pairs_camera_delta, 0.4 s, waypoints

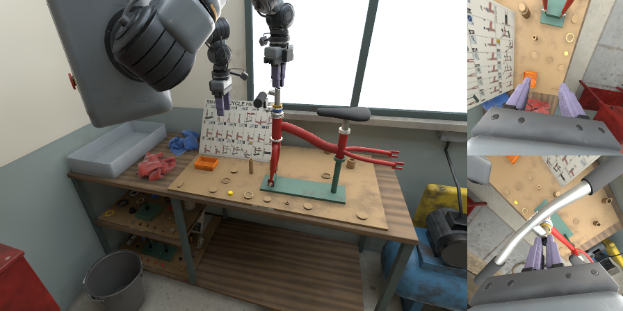R 156 -254 893, 6 86 51, 76 -37 54, 11. L -39 -183 1015, 5 86 50, -33 49 -81, 56. Base. Camera 698, -6 -86 -50

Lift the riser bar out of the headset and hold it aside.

R: position x=+0 y=+1 z=+0 rotation rx=-3.1 ry=-41.6 rz=-24.1 grip=-11 | L: position x=+0 y=+1 z=+0 | base forward=+0 left=-1 turn_left=+0.0
